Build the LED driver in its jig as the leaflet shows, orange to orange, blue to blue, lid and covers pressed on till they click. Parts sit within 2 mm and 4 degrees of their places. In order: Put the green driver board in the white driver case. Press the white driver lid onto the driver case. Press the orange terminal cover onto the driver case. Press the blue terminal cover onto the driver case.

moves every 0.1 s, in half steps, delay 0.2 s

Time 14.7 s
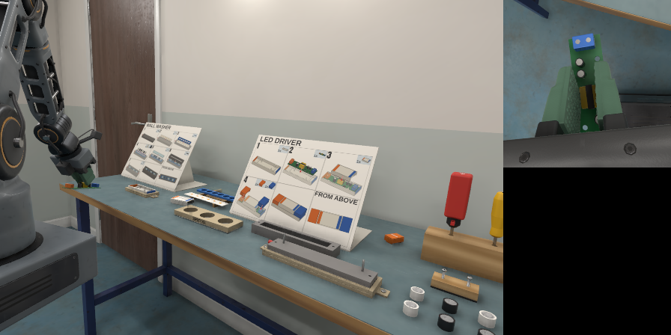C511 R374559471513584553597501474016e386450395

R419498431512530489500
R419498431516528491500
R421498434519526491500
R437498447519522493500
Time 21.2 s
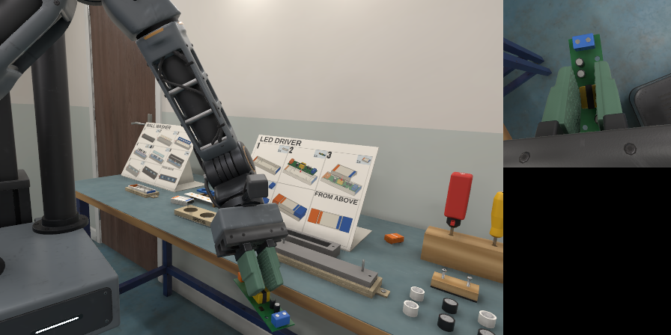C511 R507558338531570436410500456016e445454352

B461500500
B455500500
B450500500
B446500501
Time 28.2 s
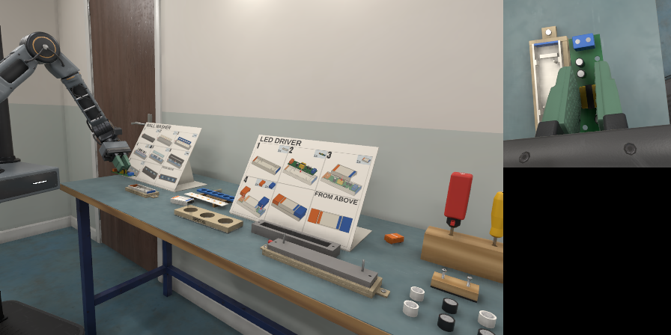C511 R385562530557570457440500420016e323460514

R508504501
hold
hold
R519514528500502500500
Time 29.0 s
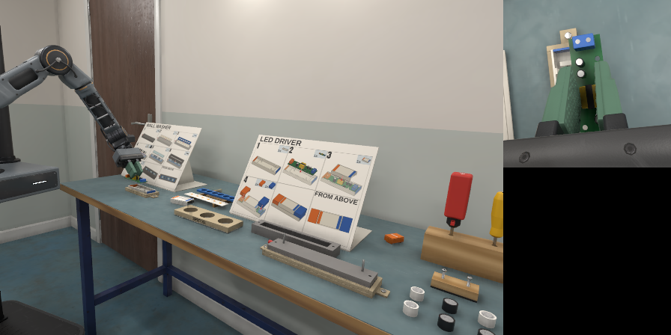C511 R393569538556570455438499421016e329469520

R504526504
R500518500
hold
hold
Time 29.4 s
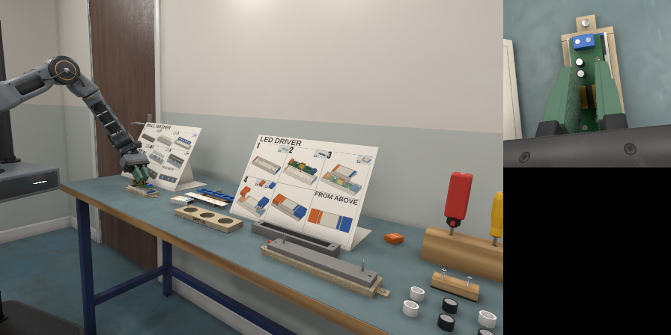C511 R395574540556570456438500421016e331473522

hold
R500500498500502500500
hold
R500502498
hold
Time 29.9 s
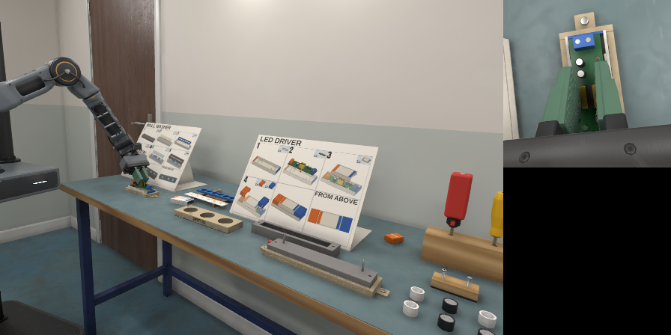C511 R395575540556570455438500422016e331474522

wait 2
R498500500
R498502500502500498500
R500504500
R500506500
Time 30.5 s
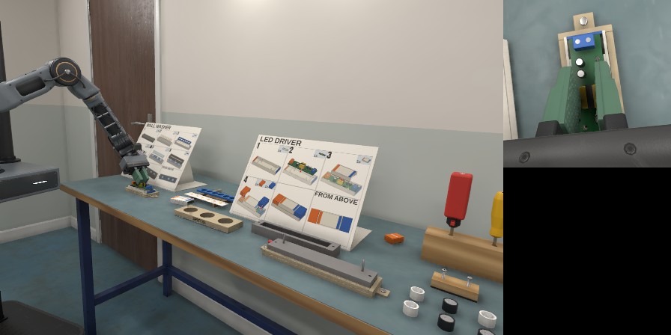C511 R395575540556570455438500422016e331474522

R500508500
R500508500
R500508500
R500508500
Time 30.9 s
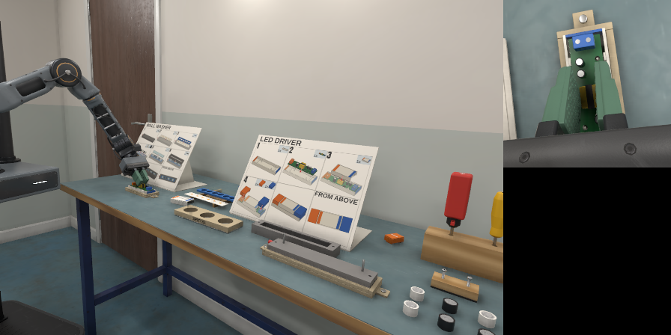C511 R395577540557570456438501422016e331475523

R500506500
hold
hold
R500502500500502500514
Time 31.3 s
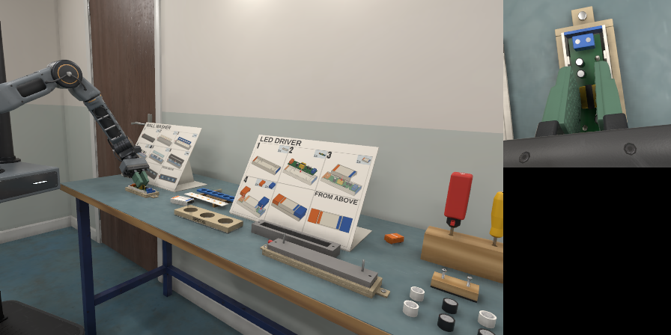C511 R395578540556570456438501422016e332476523

hold
R500502500500500500500
hold
hold
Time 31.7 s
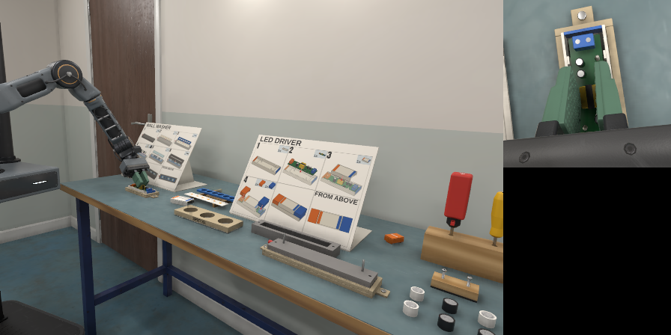C511 R395578540556570456438501422024e332476523

hold
R500490498500500500503
R500476498
R498456500500500500507
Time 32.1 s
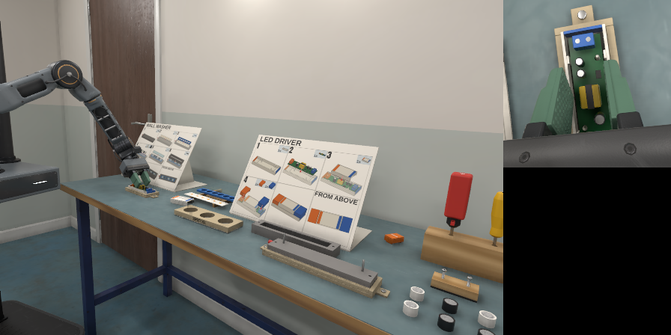C511 R395578540556570456438501422033e332476523

R498432500
R500436500
R500466498
hold
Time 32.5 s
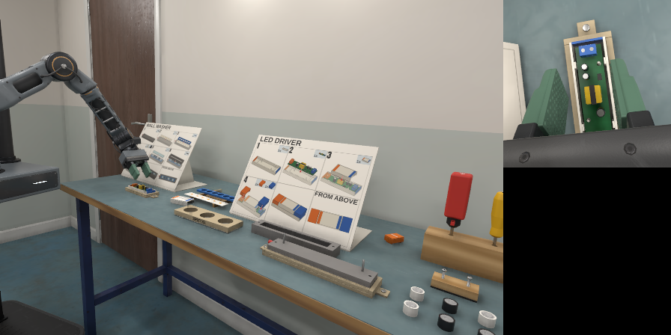C511 R395566540556570456438501422040e328468519

R500500500
hold
R513498493500498500527
R539496480502496502500
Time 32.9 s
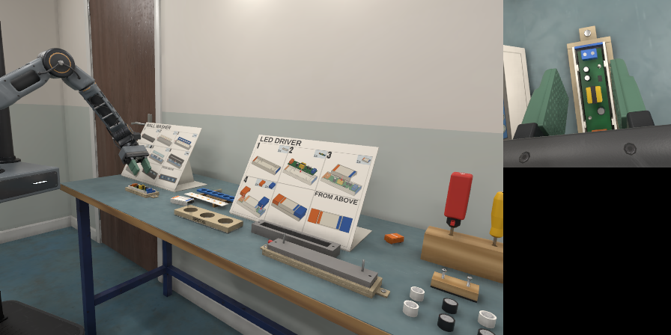C511 R395565540556570456438501422040e328467519

R564492465504494502500
R579488457504492502500
R586488453502490500500
R588494452502488500500
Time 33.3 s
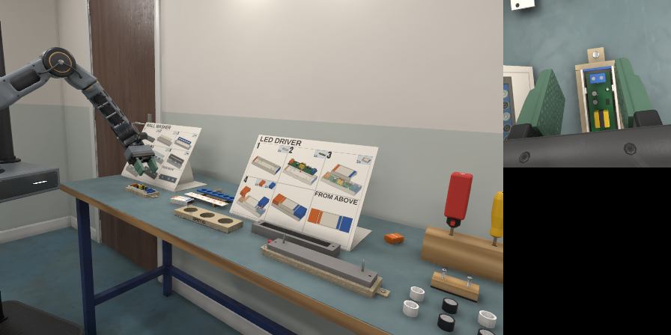C511 R405564535557571459440501420052e331467516

R590504450502488500500
R590512450500486500500
R588518452498484500500
R588522454498484498500
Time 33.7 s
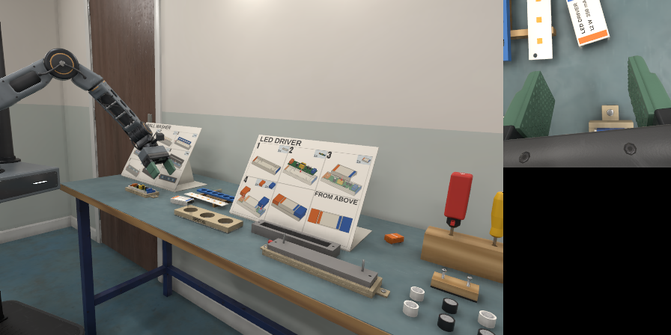C511 R426564523560572465448501414067e342471507

R577524459498486498500
R560520469498488498500
R538512482498492498500
R517504492
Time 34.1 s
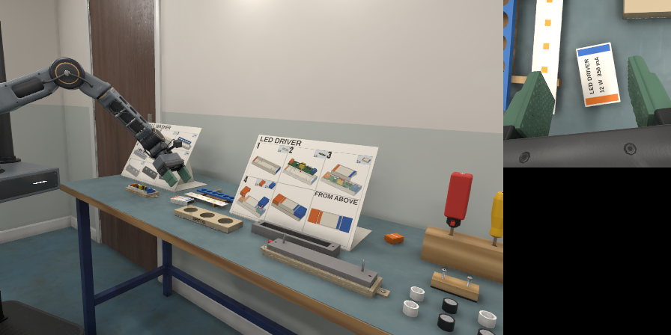C511 R442568514563571470457500410067e350479502

hold
hold
hold
R496524498
R495548493500502500495
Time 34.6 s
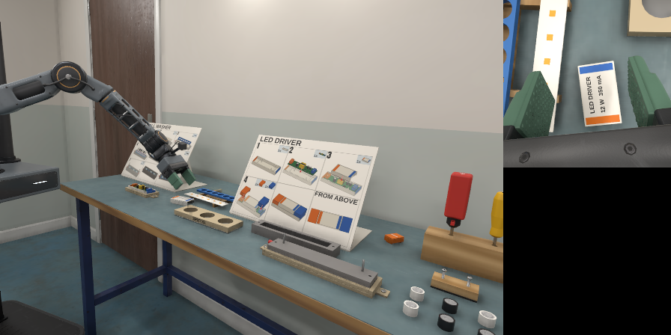C511 R444569512564571471459500409067e351480501

R497558494
R500550498500500500492
R500536500
R500522500
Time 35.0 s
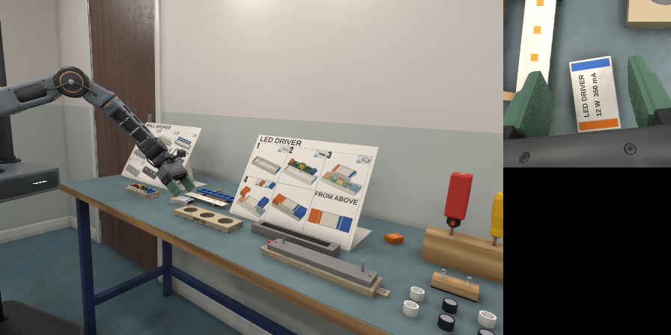C511 R443578512564571470458500409061e353486502

hold
hold
R500500500
hold
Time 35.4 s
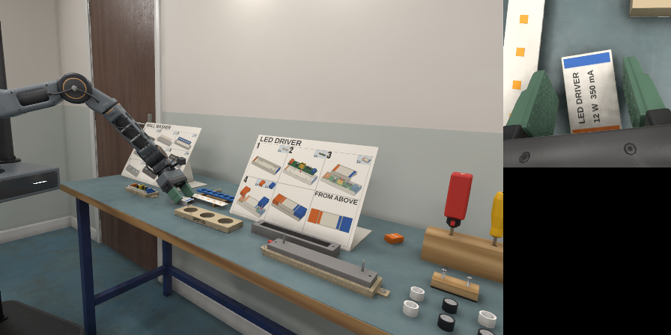C511 R443582512564571470458500409059e354488502

R500500500500500500493
R500500498
R498500496502500498460
R498500498502500498460
R500500500500500500460
R502498500500500500460
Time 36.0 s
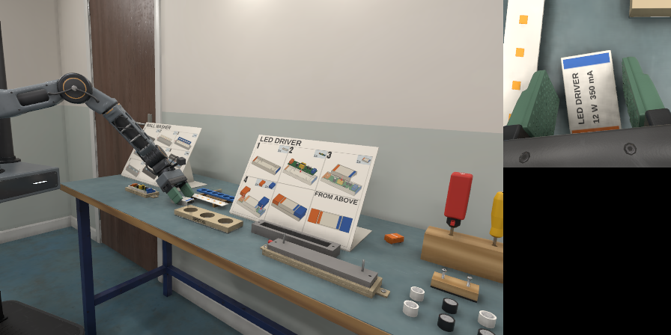C511 R443582511565571471458501409050e354488502

R500496498500500500490
R498484498500500500490
R500466500500500500490
R500440500
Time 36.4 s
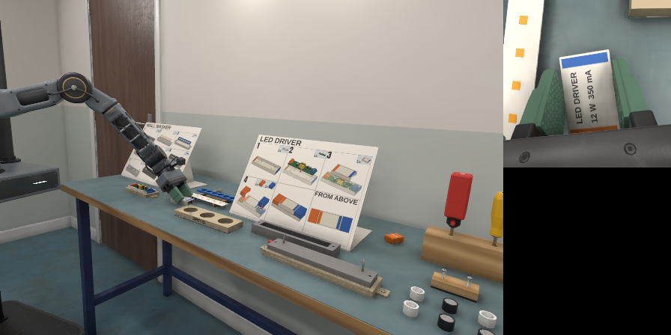C511 R443582511565571471458501409043e354488502

R498426500
R498446500
R500480500
hold
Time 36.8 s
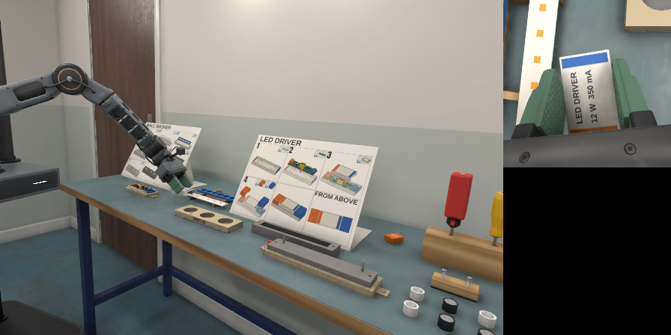C511 R443569511565570471458501409043e350479500

hold
hold
hold
R476492515500506500500
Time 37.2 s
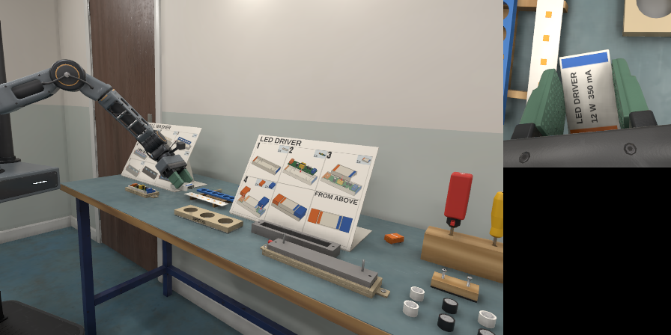C511 R443568511565571471458501409043e350479500

R448482530502510502500
R429476544502512502500
R420478547502514502500
R414482550502516502500
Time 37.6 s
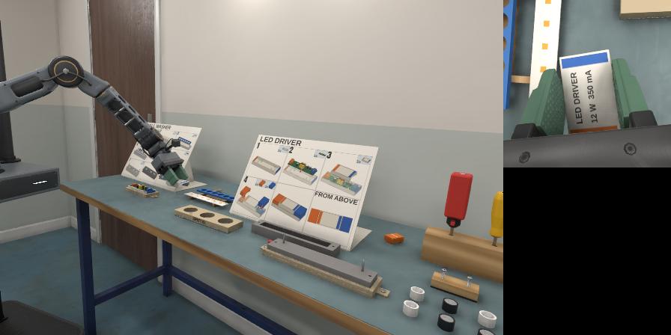C511 R434565517562571468453501412043e346474504

R410486550500514502500
R410494550498512502500
R411504552498512502500
R411510552498512500500
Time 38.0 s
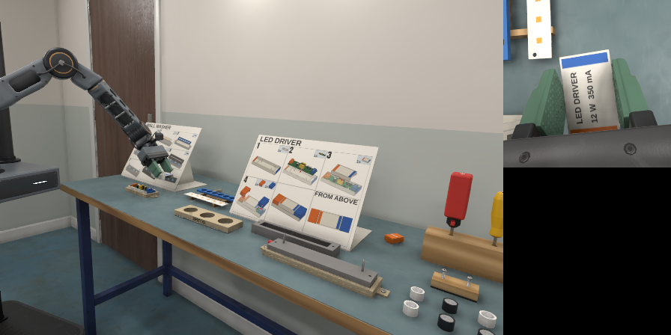C511 R416562528558572462445501417043e337468510

R414514548496510500500
R431514540496508500500
R450516529498506500500
R474534515
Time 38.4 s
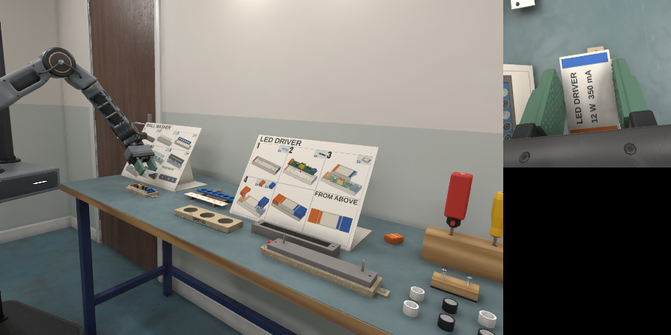C511 R400564537556571457439500421043e331467516

R489550505
R500538500
R500514500
hold
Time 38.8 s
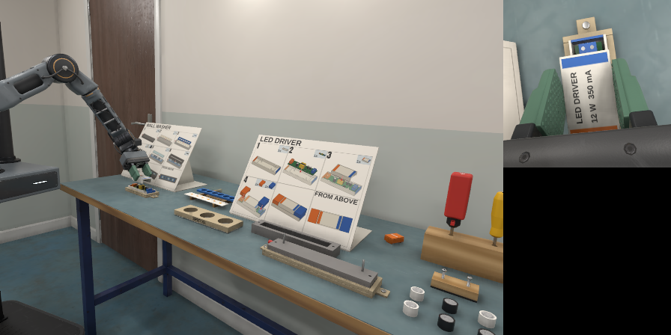C511 R395573540555570456438500422043e330472522

hold
R500506498
R500510498
R500514498
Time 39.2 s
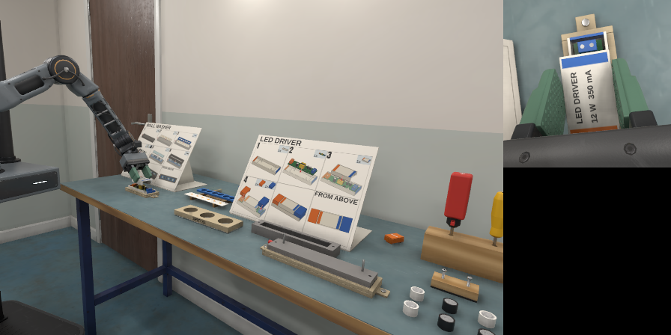C511 R395573540555571456438500422043e330473522

R500514500
R498514500
R500512500
R500512500
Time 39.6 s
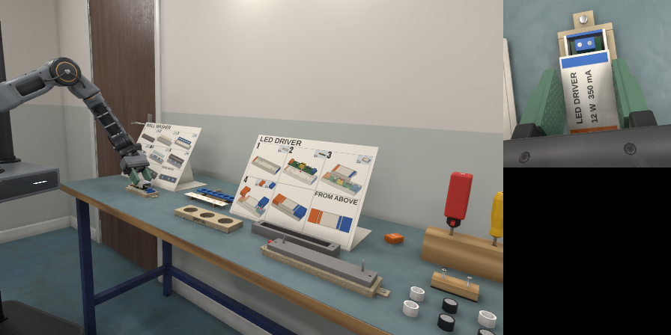C511 R395576540555571456438500422043e331474522

R500514500
hold
hold
hold
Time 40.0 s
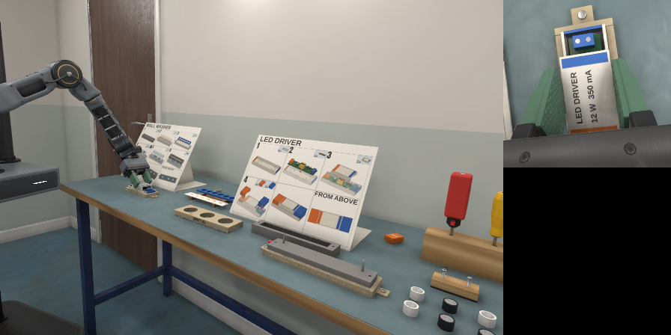C511 R395578540556570456438500422043e332476523

R500510500
R500516500
R500520500
R500522500
hold
R500520500
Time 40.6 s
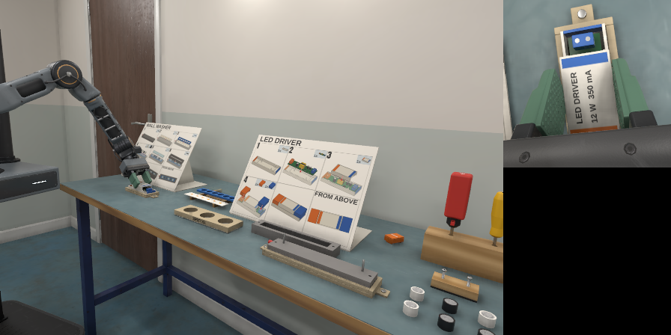C511 R395578540556570456438501422043e332476523

R500514498
R500506498
R500498498
R500494500
R500492500
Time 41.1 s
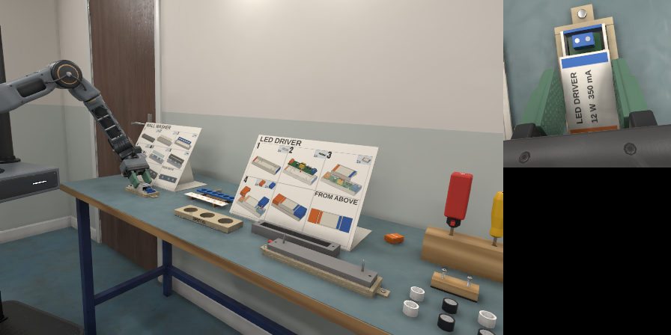C511 R395578540556571456438501422043e332476523

hold
hold
hold
R500504500
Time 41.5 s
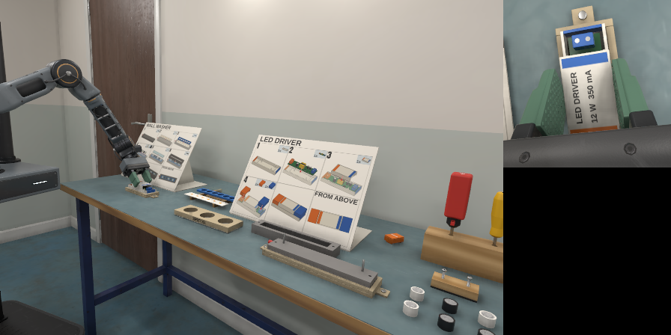C511 R395577540555571456438500422043e331475523

R500508500500500500514
R500508500
hold
hold
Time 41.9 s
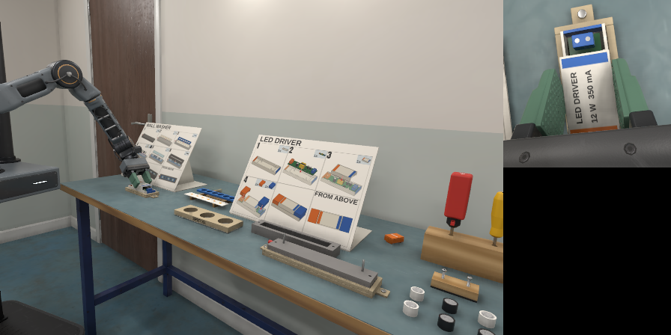C511 R395578540555571456438500422043e332476523

hold
hold
R500496498500502500503
R500484500
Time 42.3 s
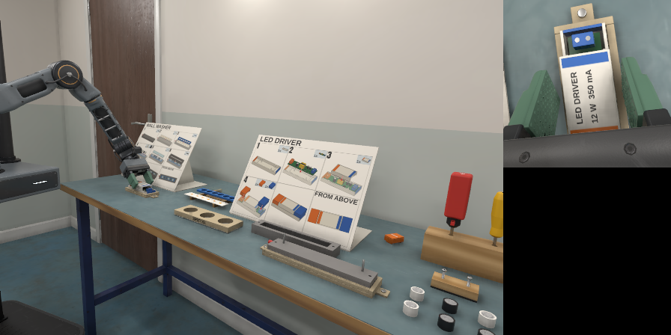C511 R395579540555571456438500422057e332476523

R500468500500500500507
R498444500
R500430500
R500450500
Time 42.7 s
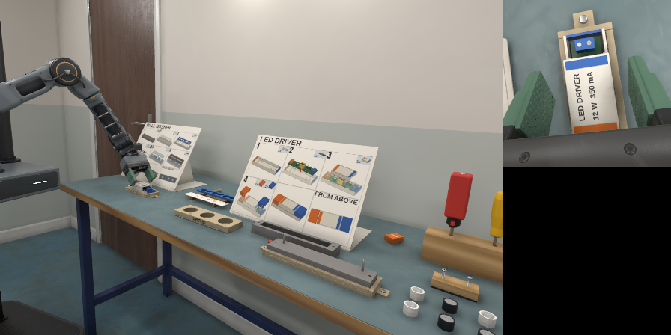C511 R395572540555571456437500422067e330472521

R500480498
hold
hold
R500500500
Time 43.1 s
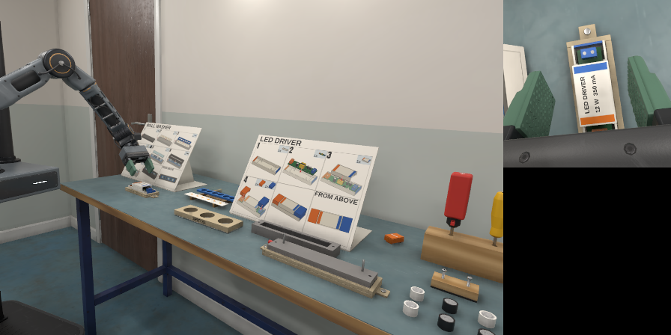C511 R395565540555571456437500422067e328468519

R500492500e500492502
R500474500e500474500
R500458500e500460500
R500454500e500456500
R500460500e502460502
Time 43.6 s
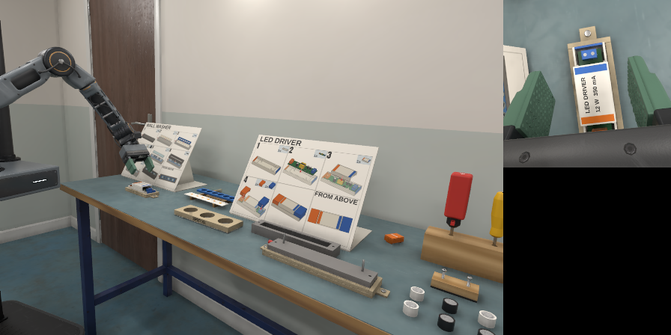C511 R395563540555571456437500422067e328465519

R500472500e502470502
hold
hold
hold
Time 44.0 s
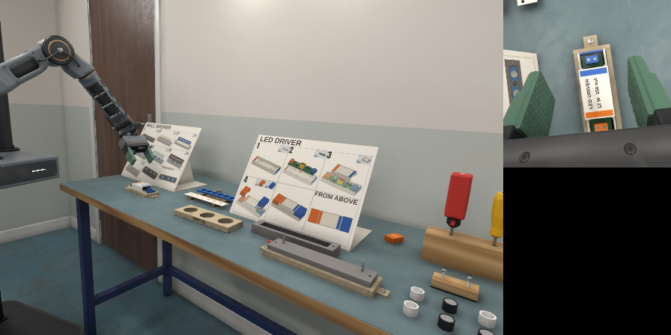C511 R395554540555571456437500422067e328456519

hold
hold
R500498500500490504500
R498496498499480506500
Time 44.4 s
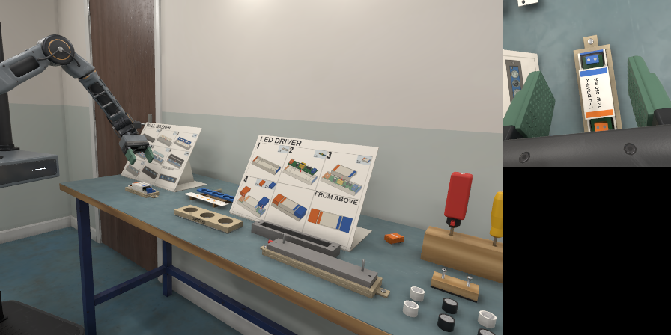C511 R395554540555571456437500422067e328457519

R496494496499472508500
R496494498499466510500
R496494500499464512500
R496494500501464512500
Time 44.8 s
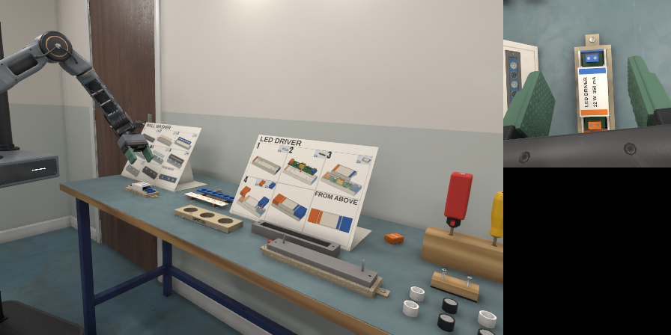C511 R395553540558573464451497413067e327452516

R498494498501464510500
R496494498501464508500
R496494498501464508500
R496492498501464508500
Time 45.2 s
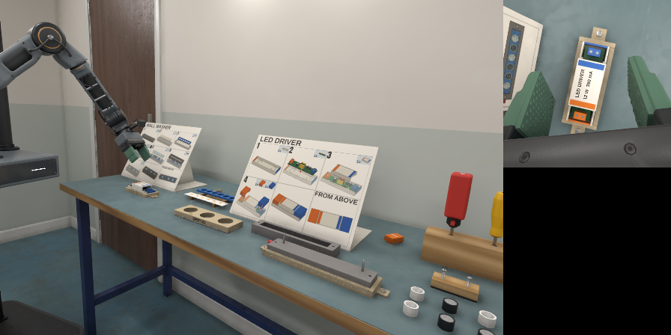C511 R394552540560577478473494404067e325448512

R496492498501464508500
R494492497499464508500
R494492499501464506500
R494494499501464506500
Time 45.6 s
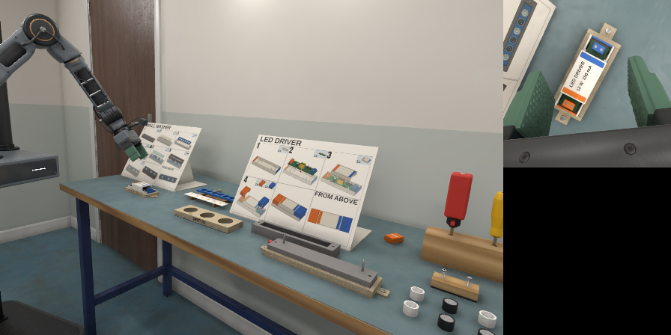C511 R393551539559581494500493400067e324444507

R494494497501464506500
R496492498502464504500
R494492497504464504500
R494492497504464504500
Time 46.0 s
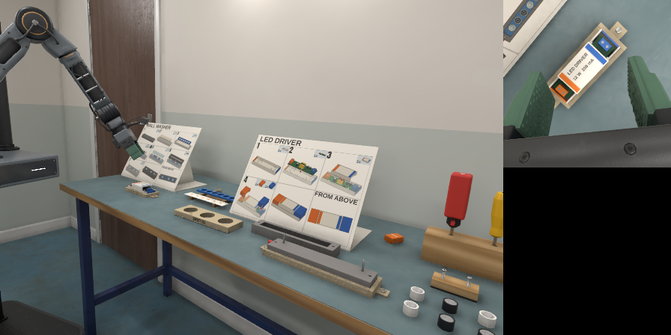C511 R392549539554584512530494405067e323440500

R494492497504462502500
R494492497502462502500
R492492497504464502500
R492492497504464500500
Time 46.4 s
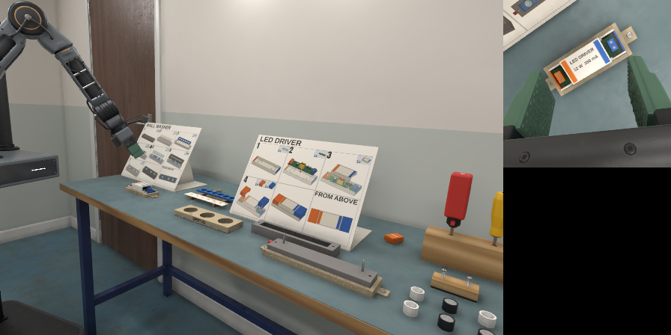C511 R391547539546584527555497417067e323438496

R494492497504464500500
R494492497504462500500
R492490497504462498500
R492490497506464499500
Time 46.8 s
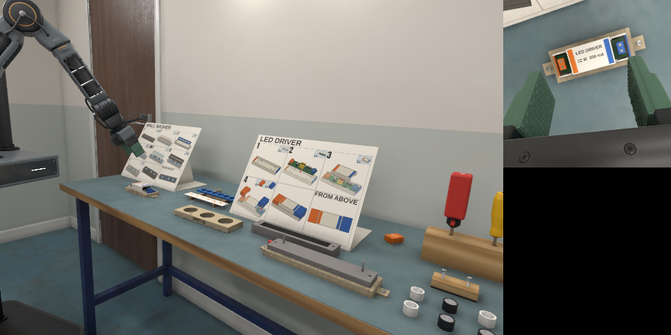C511 R389546538536584541575499434067e324437492

R492492497506464499500
R494492497506464499500
R494492495506464499500
R493492495506464499500
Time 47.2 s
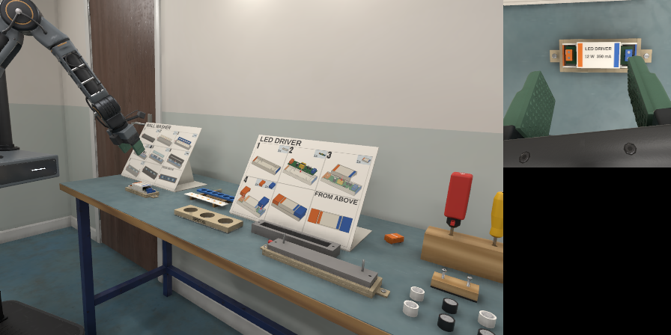C511 R388544537526582551589500454067e325437490

R494494497504470498500
R496494498504480498500
R498496500502490498500
hold
